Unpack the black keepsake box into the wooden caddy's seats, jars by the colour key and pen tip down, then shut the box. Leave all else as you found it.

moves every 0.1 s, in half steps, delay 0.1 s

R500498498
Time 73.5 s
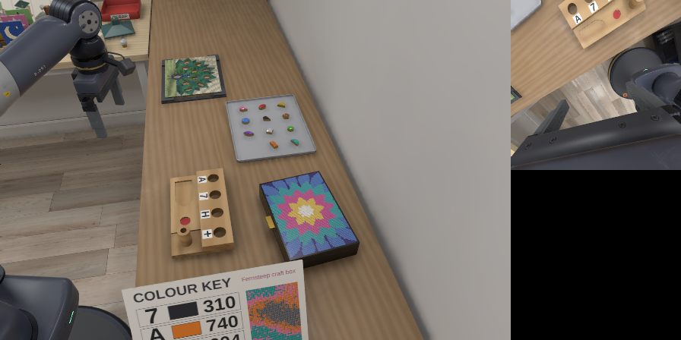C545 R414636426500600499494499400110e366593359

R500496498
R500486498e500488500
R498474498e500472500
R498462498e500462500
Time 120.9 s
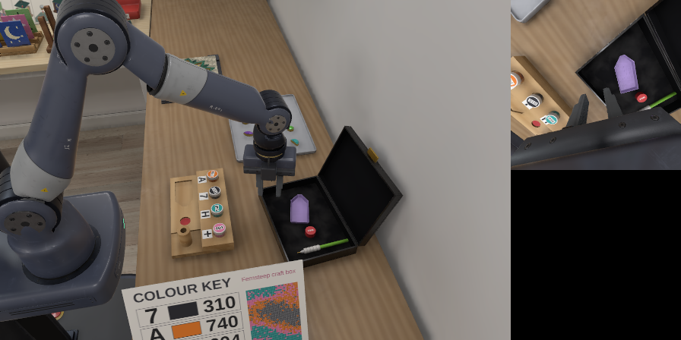C545 R507675401499600500600501491031e441567384

R580504436501502498500
R572508440
R561512446
R540516464
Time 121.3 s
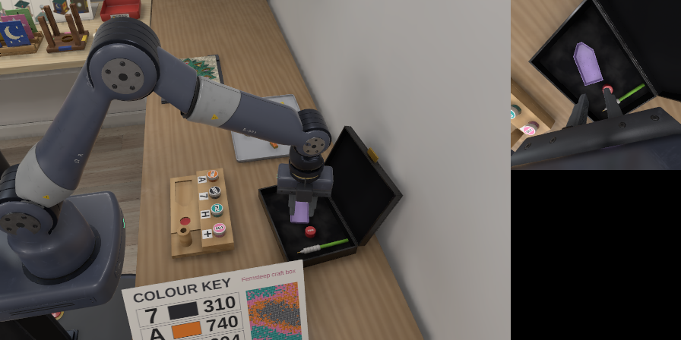C545 R523677388500600500600500490031e451575379

R518518481
R505514493
R501506498
hold
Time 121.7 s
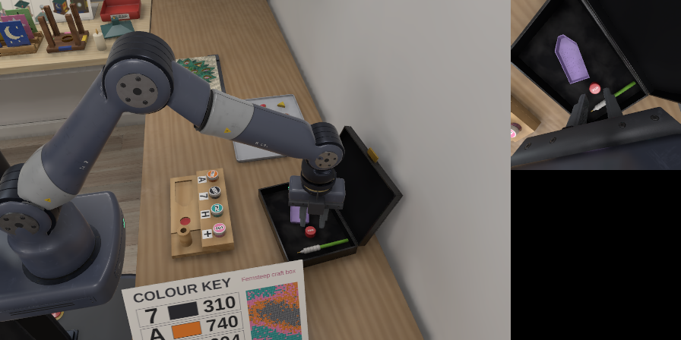C545 R525680385500600500600500490031e454577378

hold
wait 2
R497510501
R496522500
R496528500
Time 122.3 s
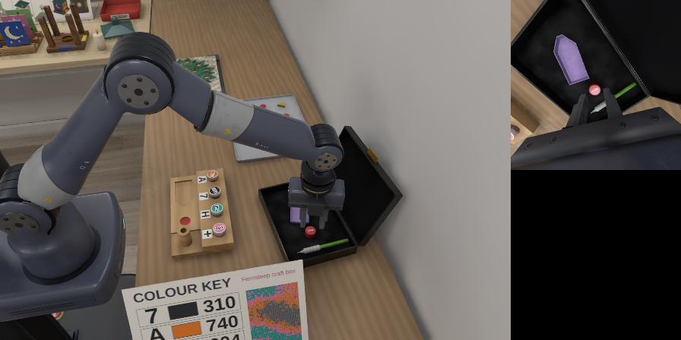C545 R525683385500600500600500490031e454578378

R497526501
R497524501
R498520499
hold
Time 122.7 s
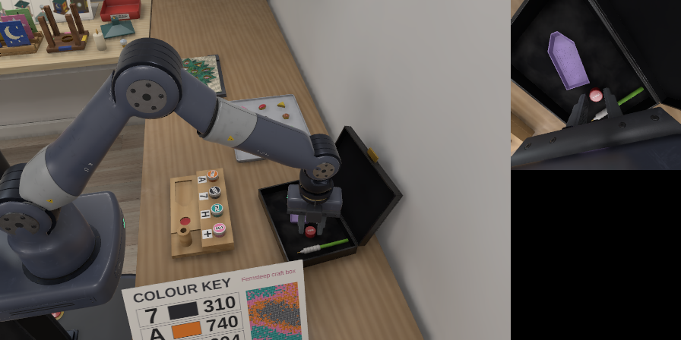C545 R525689386500600500600500490031e457581378

R498500499
R498498499500500500489
R498498499
hold
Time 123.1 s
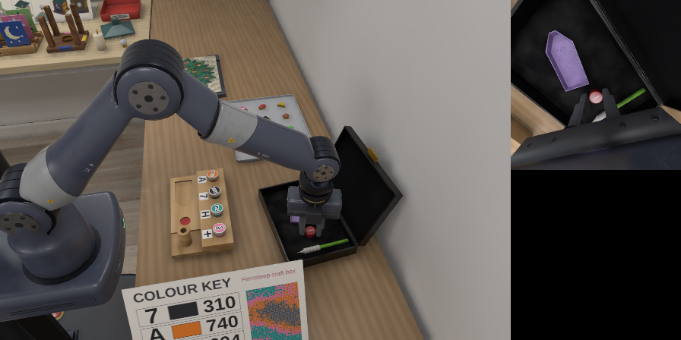C545 R525689386500600500600500490023e457581378

hold
hold
R498498499500500500496
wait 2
R498484499
R494468500
R475460503
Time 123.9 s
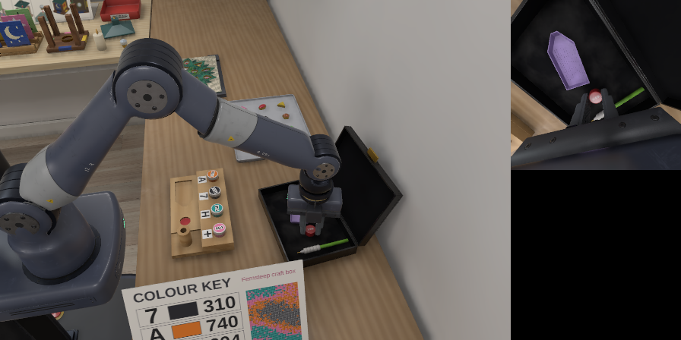C545 R525686386500600500600500490023e455579378

R448460506
R422460509
R404460510500498500500
R395464511
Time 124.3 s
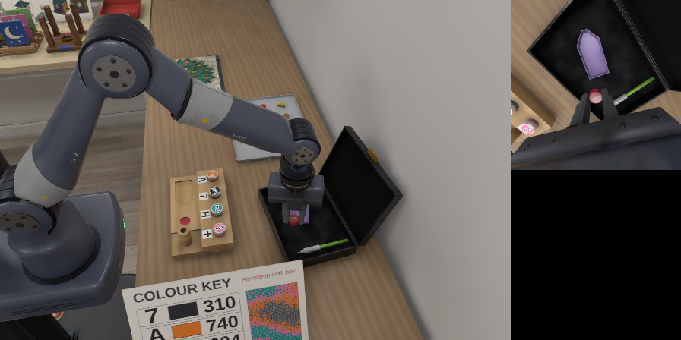C545 R510677388501600500600499491023e442567379

R393470510
R393478510499498502500
R391484510
R389490511
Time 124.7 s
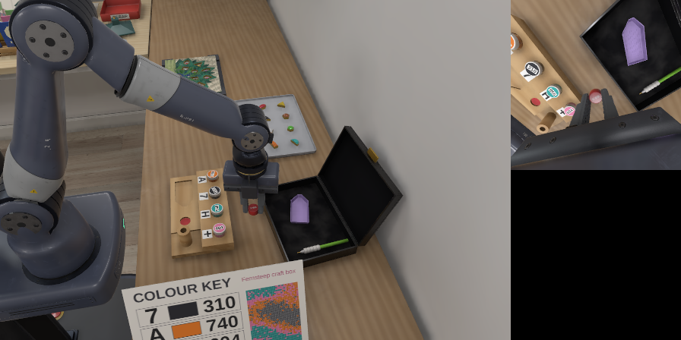C545 R486672390500600499600500492023e424557379

R391496510502498501500
R392508508
R395520505
R409536504499498502500
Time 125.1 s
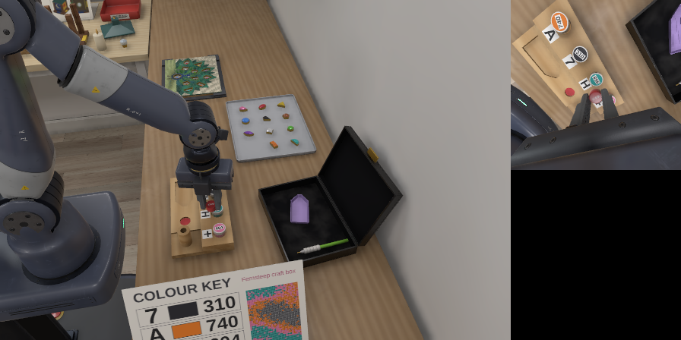C545 R463674393501600500600499493023e409551377

R425544501
R452544501
R481536499
R494522498
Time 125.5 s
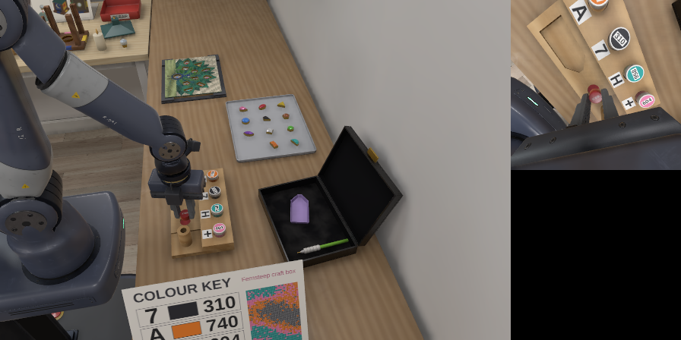C545 R452683393500600500600500494023e411552379

R500508500
hold
hold
hold
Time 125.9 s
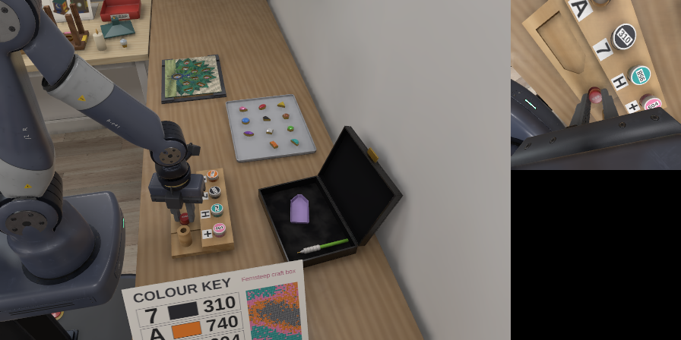C545 R452684393500600500600500494023e412552379

R498500499
R497502501
R497506501
R497508501
R500508500
R501508498
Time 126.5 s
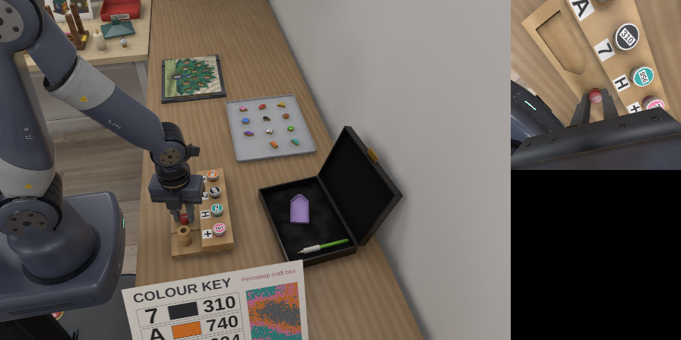C545 R451686394500600500600500494023e413553380

hold
hold
hold
hold
R500500500500500500514
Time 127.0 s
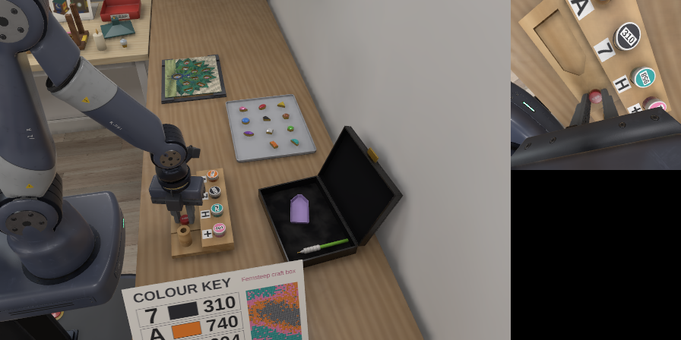C545 R451686393500600500600500494023e414553380

R500500500500500500508
hold
hold
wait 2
R499484497
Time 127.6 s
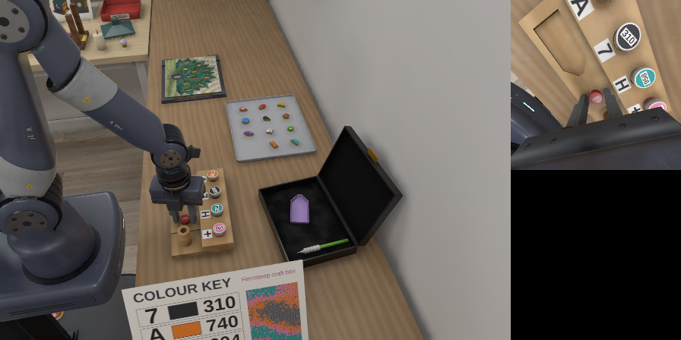C545 R452686394500600500600500494031e414553380

R503464499
R515448501
R533444502
R562456505
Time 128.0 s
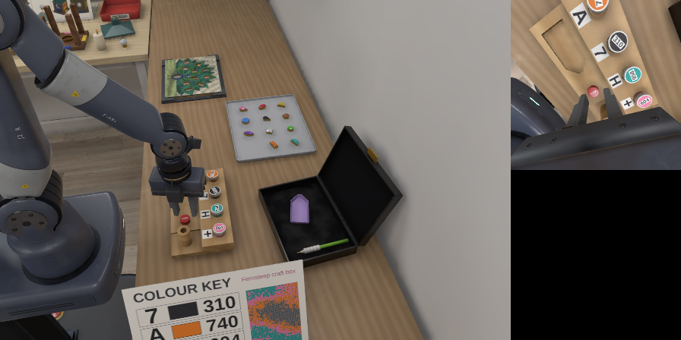C545 R455677394500600500600500494031e406551377

R587474508500500500520
R599492510
R603502510
R605506512
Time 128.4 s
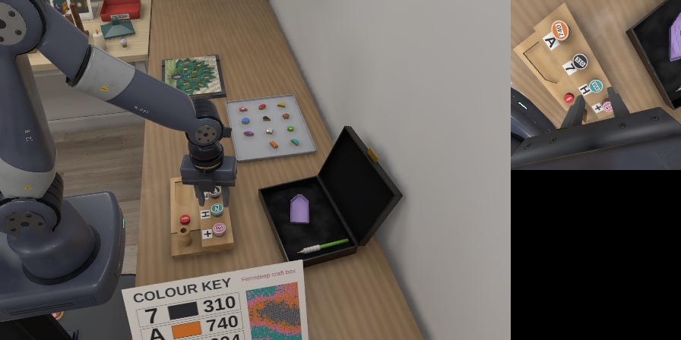C545 R476674396500600500600500494051e419555380

R605508512
R602508513
R602506513
R604504514
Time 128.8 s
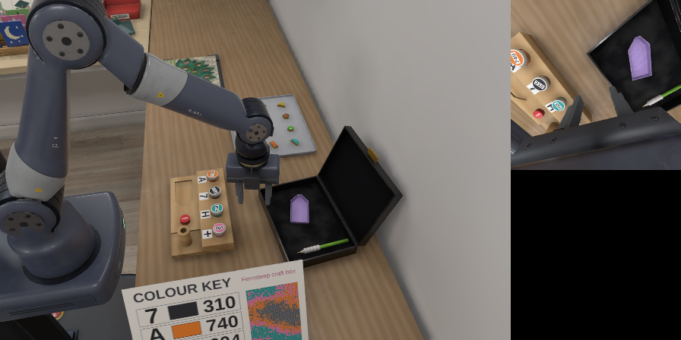C545 R499675399499600500600501494051e435563383

R600504513
R585506513
R569508511
R542516508
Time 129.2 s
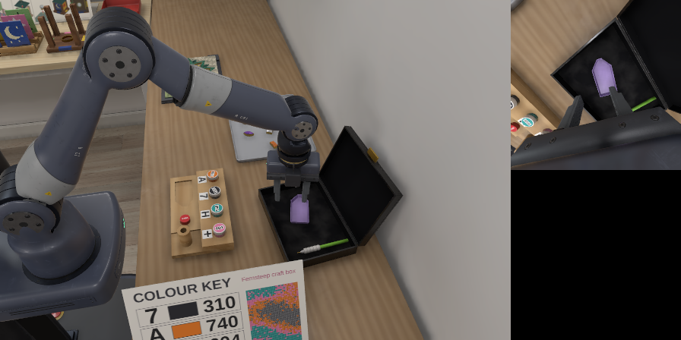C545 R518677401499600500600501494051e448573385

R518522503
R504514500
R498506499
hold
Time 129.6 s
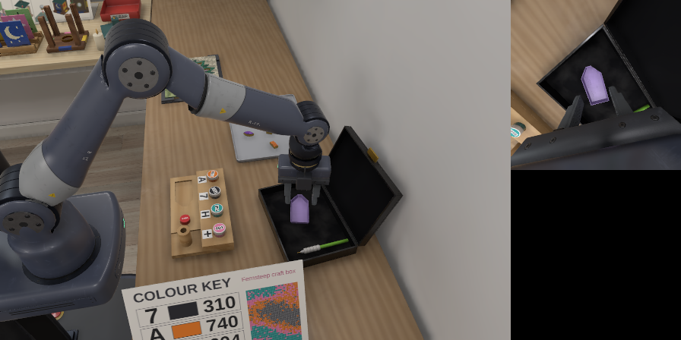C545 R520680402500600500600500494051e451576386

hold
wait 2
R499510497
R498522499
R498528499
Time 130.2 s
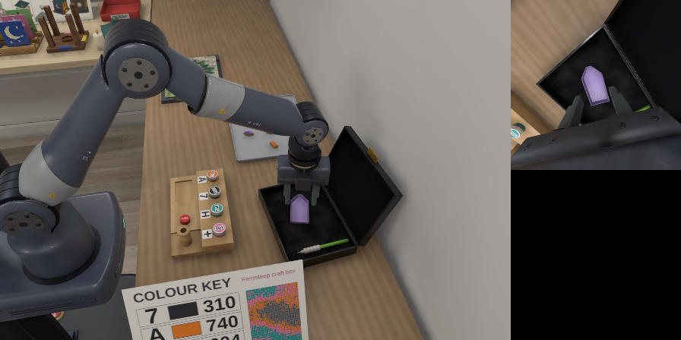C545 R520682402500600500600500494051e452577386

R498528499
R498526499
R500518500503502499500
R498508499
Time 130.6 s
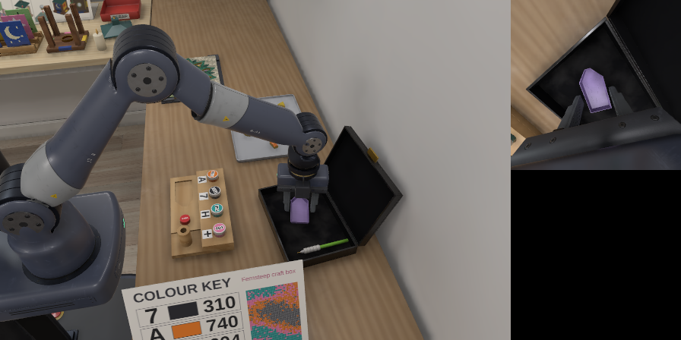C545 R520688402500600500600500494051e454579387

R499502497500500500500
hold
R498498499500500500490
R498498499
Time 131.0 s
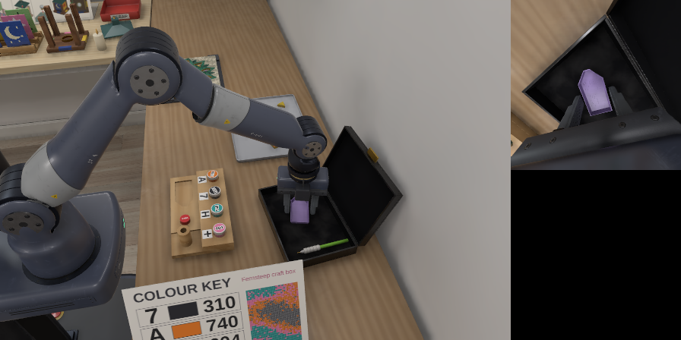C545 R520689402500600500600500493050e454579387

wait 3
R498498499500500500497
hold
hold
R499484497
R498468499501504498500
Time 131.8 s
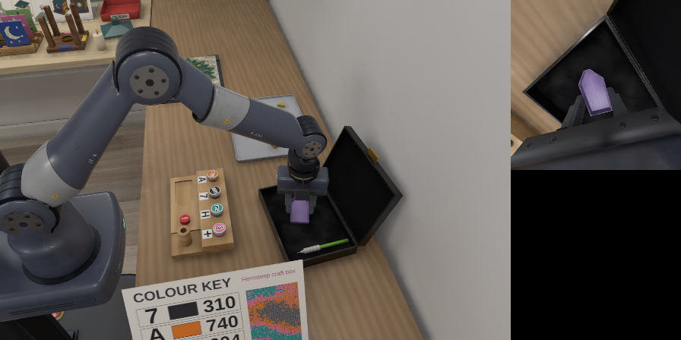C545 R520688402500600500600500493043e454579386

R491460501501518498500
R481464504500534500500
R465466508499548502500
R453466512500558500500
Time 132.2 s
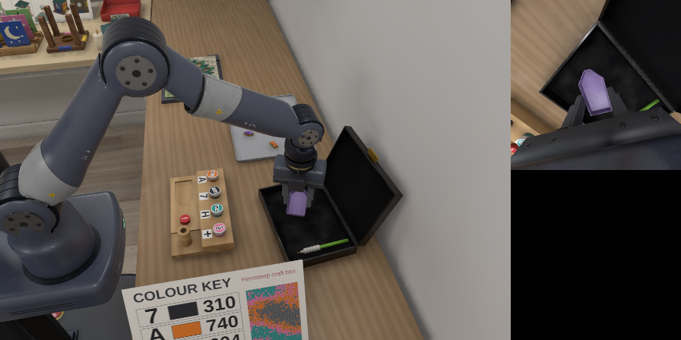C545 R516680403500600500595500470043e448574386

R441470514500564500500
R437476512502568501500
R437480514502568501500
R437482514502568501500
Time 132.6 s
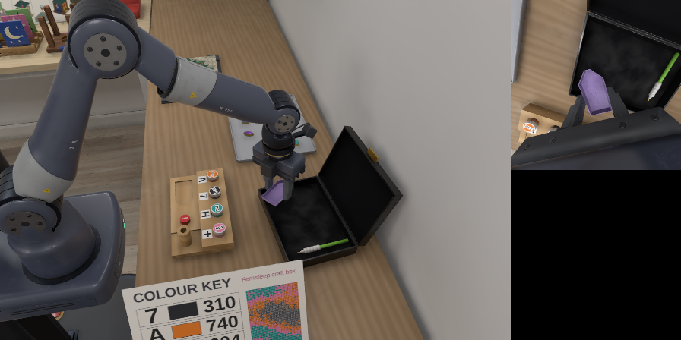C545 R504675406501600500569499428043e438565387

R435484514501566503500
R433486513501566503500
R435490514500566500500
R435490514500568500500
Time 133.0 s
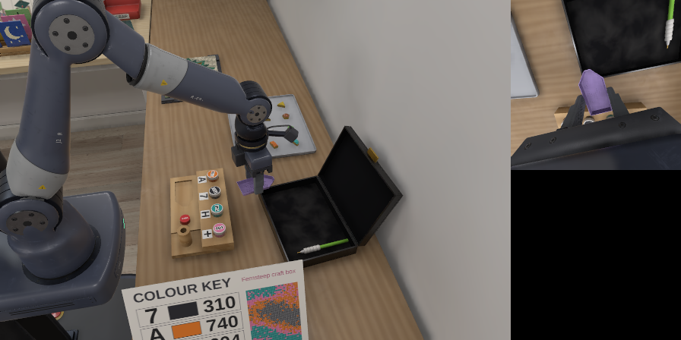C545 R490672410501600500526499403043e428560387

R434492511501568503500
R432494510501568503500
R434496511500568500500
R434496511500566500500
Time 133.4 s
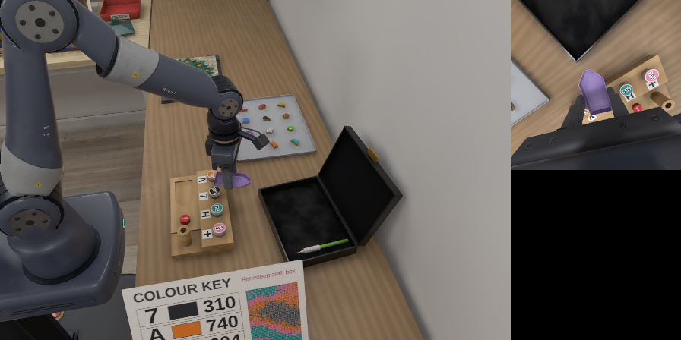C545 R475671413501600499475499403043e418555386

R432500510502566501500
R432502510502568501500
R434506511502568501500
R434512509501568503500
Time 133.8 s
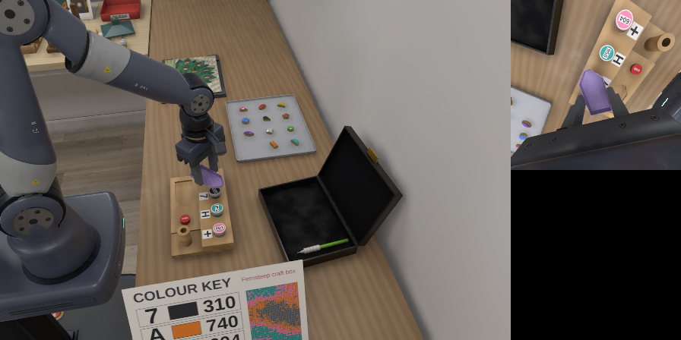C545 R460672415501600500431500427043e410552385

R441518508501564503500
R446526507499562502500
R459532506500556500500
R471536502502548501500
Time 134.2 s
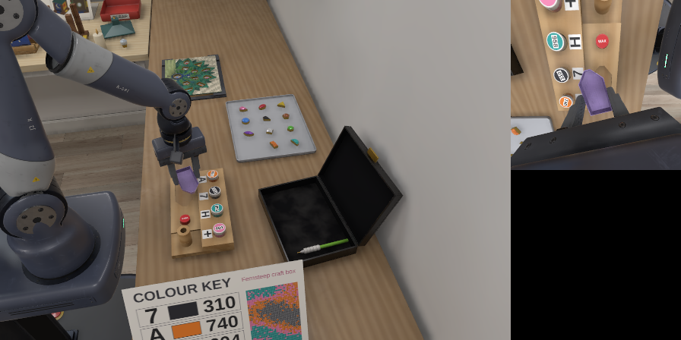C545 R449677417500600499406500466043e407552386

R485536501502534501500
R494532500500520500500
R498520499500508500500
R501510498
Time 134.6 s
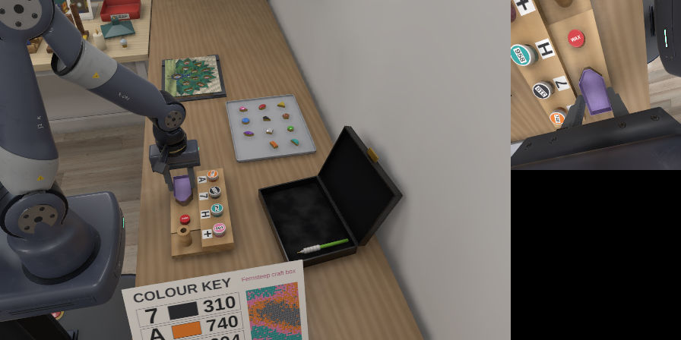C545 R447684417500600499402500483043e411554390

R501502498
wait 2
R501500498
R503504497
R503506497
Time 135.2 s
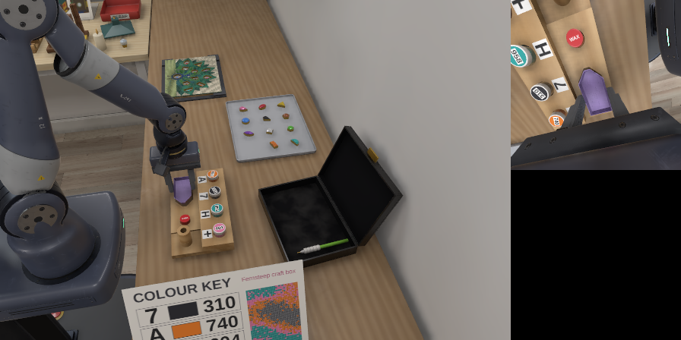C545 R447684417500600499402500482043e412554390

R503508499
R501508498
R501508498
hold
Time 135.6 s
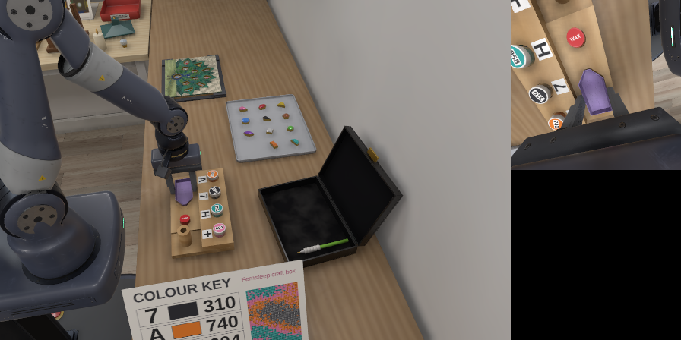C545 R448686417500600500402500482043e414555391

hold
R498502499500500500504
hold
hold
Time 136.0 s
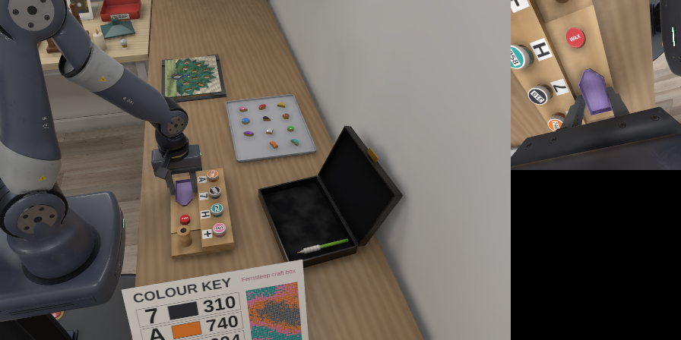C545 R448687417500600499402500482047e414555391

R501498498
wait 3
R500484496500496500500
R504468489502488501500
R523454473503474503500
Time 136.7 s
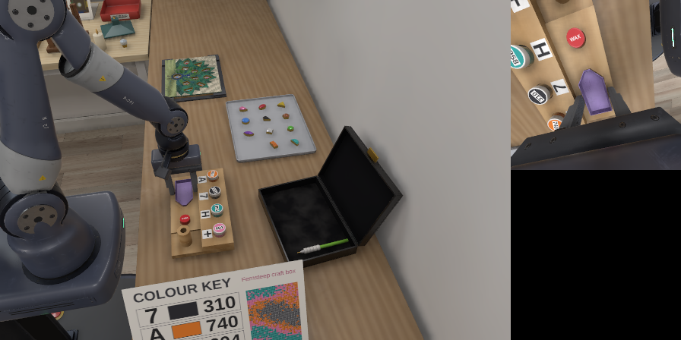C545 R448684417500600499402500480047e411554389

R545448455503462508500
R564454445505456508500
R573466444505454508471
R581476445503450508500
